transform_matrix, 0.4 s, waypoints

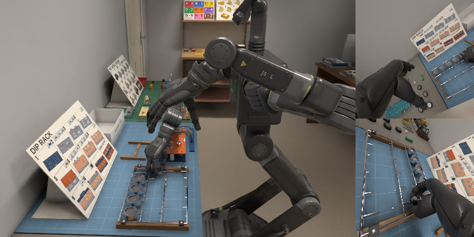R 386 189 29, 0 0 -100, 64 77 0, 20, tips 16 29 124, 25 64 125, 5 64 124, -9 40 59, -21 39 54. L 304 473 370, 0 0 -100, -100 0 0, 96, tips 15 12 123, 21 -106 124, 4 -106 125, -13 -107 122, -28 -104 102. Base. Camera 274 1121 687, 3 -91 -42, -100 -4 0
right matrix: -0.772 0.636 -0.002 0.386 0.636 0.772 -0.002 0.189 0.001 -0.003 -1.000 0.029; gripper: 0.020; thumb: 0.016 0.029 0.124; index: 0.025 0.064 0.125; middle: 0.005 0.064 0.124; ring: -0.009 0.040 0.059; little: -0.021 0.039 0.054
left matrix: 0.001 -1.000 0.004 0.304 -1.000 -0.001 -0.002 0.473 0.002 -0.004 -1.000 0.370; gripper: 0.096; thumb: 0.015 0.012 0.123; index: 0.021 -0.106 0.124; middle: 0.004 -0.106 0.125; ring: -0.013 -0.107 0.122; little: -0.028 -0.104 0.102
base: 0.000 0.000 0.000

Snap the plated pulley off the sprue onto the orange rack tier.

right matrix: -0.772 0.636 -0.002 0.387 0.636 0.772 -0.002 0.189 0.001 -0.003 -1.000 0.039; gripper: 0.006; thumb: 0.019 0.062 0.110; index: 0.021 0.046 0.118; middle: 0.005 0.049 0.118; ring: -0.010 0.042 0.056; little: -0.021 0.041 0.051
left matrix: 0.001 -1.000 0.003 0.305 -1.000 -0.001 -0.002 0.474 0.002 -0.003 -1.000 0.370
